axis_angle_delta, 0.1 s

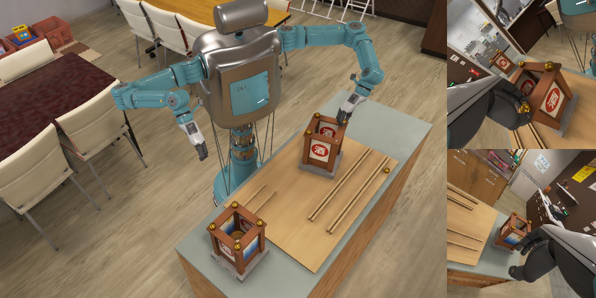R 401 -360 1156, 0 0 -100, 100 0 0, 35, tips 15 22 124, 24 72 125, 7 71 125. L 451 297 1054, 0 0 -100, -23 97 0, 18, tips 16 -31 123, 24 -64 125, 6 -63 124. Base. Camera 1278 -567 2101, -65 22 -73, 42 90 -10

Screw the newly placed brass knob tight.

right position: 0.0 0.0 -0.1; gripper: 3.5; thumb: 0.0 0.0 0.0; index: -0.1 0.0 0.0; middle: 0.0 0.0 0.0
left position: 0.1 0.0 0.0; rotation: 0.00 0.00 -1.00 27.9; gripper: 0.3; thumb: 0.0 -1.1 -0.4; index: -0.1 0.7 -0.2; middle: 0.0 0.4 -0.1
base: 0.0 0.0 0.0
